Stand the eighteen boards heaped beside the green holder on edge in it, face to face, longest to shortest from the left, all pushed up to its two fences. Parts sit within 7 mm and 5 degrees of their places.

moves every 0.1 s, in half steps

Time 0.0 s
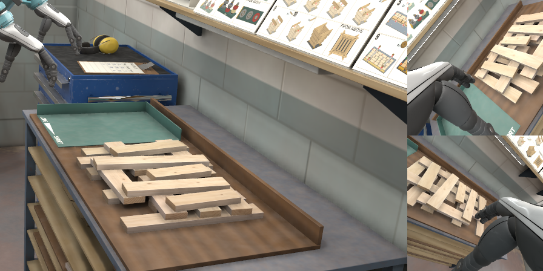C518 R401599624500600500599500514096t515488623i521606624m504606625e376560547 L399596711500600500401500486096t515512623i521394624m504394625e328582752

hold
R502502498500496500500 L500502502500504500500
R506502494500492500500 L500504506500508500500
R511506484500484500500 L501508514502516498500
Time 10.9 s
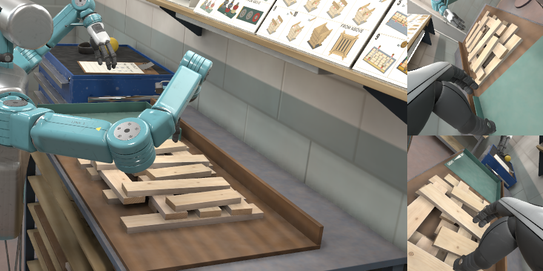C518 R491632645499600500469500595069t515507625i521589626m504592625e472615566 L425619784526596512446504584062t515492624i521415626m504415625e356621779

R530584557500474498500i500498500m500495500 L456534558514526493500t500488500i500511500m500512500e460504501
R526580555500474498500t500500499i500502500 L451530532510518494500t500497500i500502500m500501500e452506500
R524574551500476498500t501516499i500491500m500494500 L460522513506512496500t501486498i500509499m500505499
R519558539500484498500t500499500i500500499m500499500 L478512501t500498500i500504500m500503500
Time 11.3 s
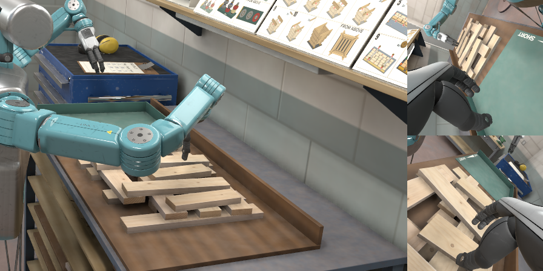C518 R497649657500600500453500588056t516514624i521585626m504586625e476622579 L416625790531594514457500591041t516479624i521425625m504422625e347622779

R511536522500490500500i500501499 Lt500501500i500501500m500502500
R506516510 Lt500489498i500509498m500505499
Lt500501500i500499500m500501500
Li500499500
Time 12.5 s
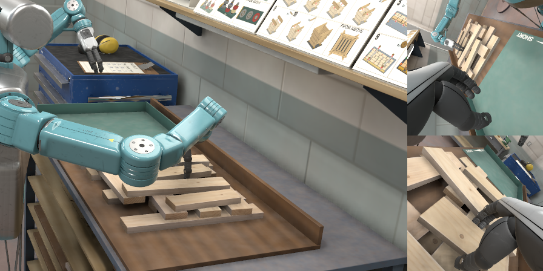C518 R498663659500600500450500587067t515506624i521588625m504588625e475629582 L415625790531594514457500591040t515481624i521426625m504425625e346622779

hold
R500502500t500503500i500497500m500497500
Rt500505500i500494500m500495500
R500502500m500495500
Rt500504500i500495500m500495500
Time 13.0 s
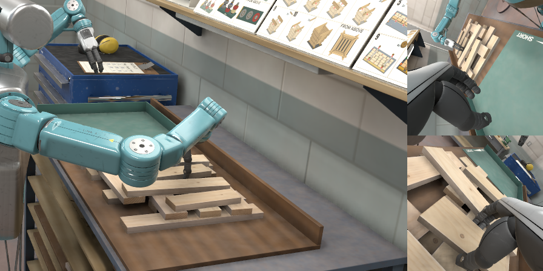C518 R498663659500600500450500587058t515510624i521583625m504583625e475630582 L415625790531594514457500590040t515481624i521426625m504425625e346622779

Rt500504500i500495500m500495500
Rt500504500i500495500m500495500
Rt500506500m500498500
Rt501522497i500488499m500494499
Rt503536492i499479496m500489497
Rt503539490i499476495m500487497
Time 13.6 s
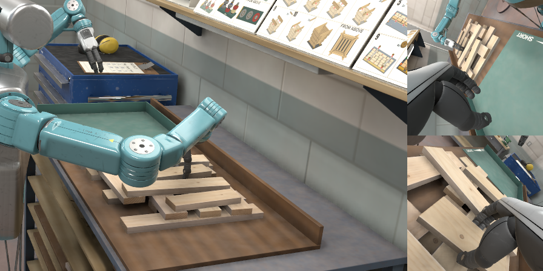C518 R498663659500600500450500587052t515513624i521580625m504581626e475630582 L415625790531594514457500590040t515481624i521426625m504425625e346622779

R500498500t503540489i499473494m500484496
R500490498
R501470486t503540488
R503452470500502500500e499472476
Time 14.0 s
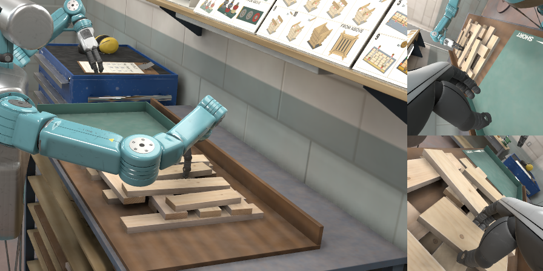C518 R498660657500600500450500587051t515513625i521580625m504580625e475628581 L415625790531594514457500590040t515481624i521426625m504425625e346622779

R508456442500504500500
R511472416500506500500
R512488400500508500500
R512498394500508500500
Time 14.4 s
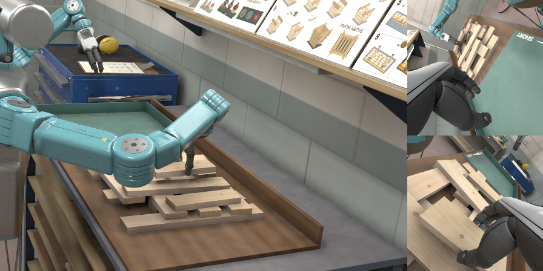C518 R500654642500600500454500589051t515513625i521580625m504580625e472625569 L415625790531594514457500591040t515481624i521426625m504425625e346622779

R512502392500508500500
R512502392500508500500
R512502392498508500500e462488435
R512500394498508502500
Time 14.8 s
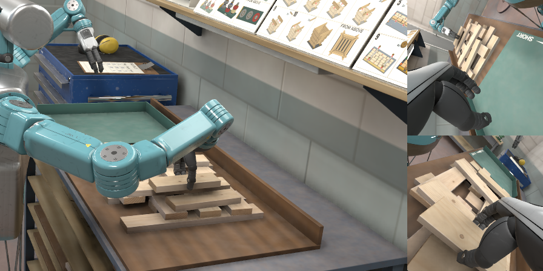C518 R502654618501600500459500591051t515513625i521580625m504580625e464625553 L415625790531594514457500591040t515481624i521426625m504425625e346622779

R512500394500508502500
R512502394500508500500
R512502392498508500500
R512502394498508500500
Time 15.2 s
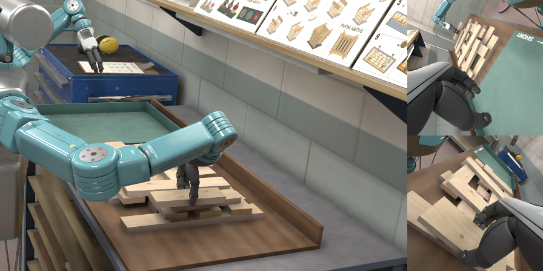C518 R505654596500600500465500594051t515513625i521580625m504580625e456623543 L415625790531594514457500591040t515481624i521426625m504425625e346622779

R512504400500508500500
R511508408500508500500
R508528432
R503548460498502500500
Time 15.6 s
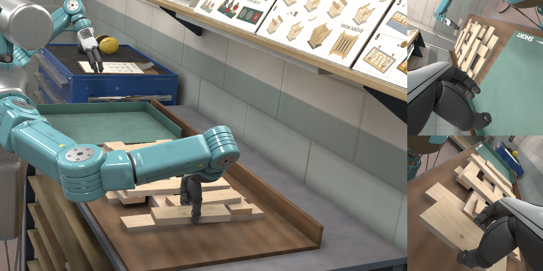C518 R507657577500600501470499595051t515513625i521580625m504580625e451622538 L415625790531594514457500591040t515481624i521426625m504425625e346622779

R503562482
R500562494
R500548500
R500530502
